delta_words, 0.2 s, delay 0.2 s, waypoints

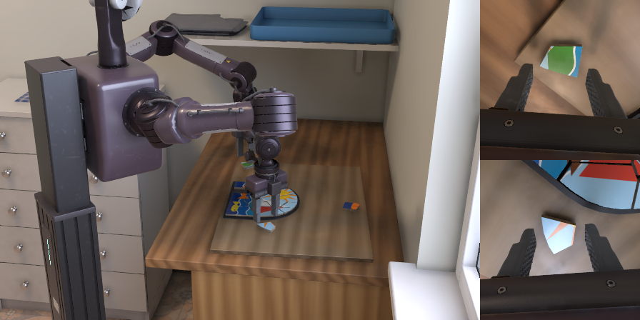R 69 832 1560, 0 100 1, 81 -1 59, 52. L 17 831 1969, 0 100 0, 52 0 -85, 56. Base. Camera 883, 0 39 92, 100 0 0

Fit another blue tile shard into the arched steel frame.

R right 1 down 1 near 2 tipaway 0 L left 1 down 1 away 1 tipaway 0 B500500500
